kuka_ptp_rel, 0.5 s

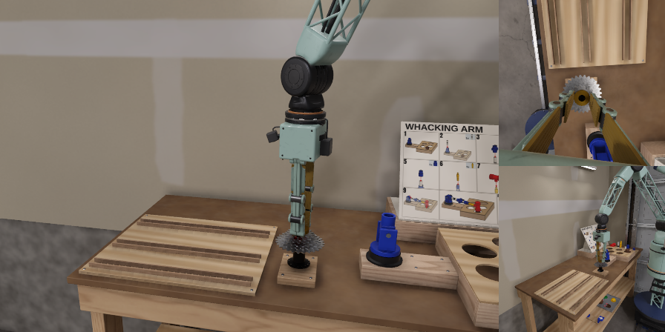R joints -55 37 115 0 28 157, 425 566 131, 0 0 -100, 98 -20 0, 41. Torso joints 136. Base. Camera -468 508 519, 94 19 -27, 20 -98 1

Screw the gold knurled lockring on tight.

PTP_REL {A1 0.11, A2 -0.01, A3 0.01, A4 0.23, A5 0.09, A6 7.27}
GRIP(52.9)
